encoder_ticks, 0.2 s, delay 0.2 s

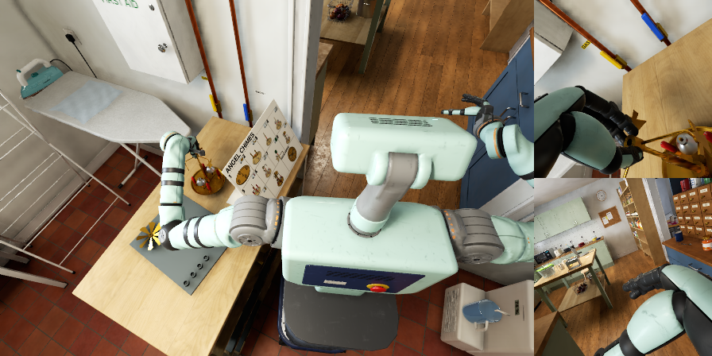R joints -3 85 20 138 -157 64 -64, 436 -323 1301, 71 60 -37, 65 -76 3, 81, tips 13 -10 103, 18 89 104, 3 90 105. L joints -5 56 28 105 81 -92 32, 383 547 1071, 2 4 -100, -99 -16 -3, 9, tips 12 -27 104, 20 -49 105, 5 -48 106. Torso joints 375. Base. Camera -234 143 1871, 54 11 -83, 11 -99 -6
2013,3012,2280,3622,265,2782,1322,81,13,-10,103,18,89,104,3,90,105,1994,2683,2361,3246,2975,1002,2410,9,12,-27,104,20,-49,105,5,-48,106,375,0,0,2048

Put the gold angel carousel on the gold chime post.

2012,3012,2280,3622,265,2781,1322,81,13,-10,103,18,89,104,3,90,105,1983,2636,2344,3234,2914,1055,2362,0,12,-32,103,19,-47,104,5,-45,104,375,0,0,2048
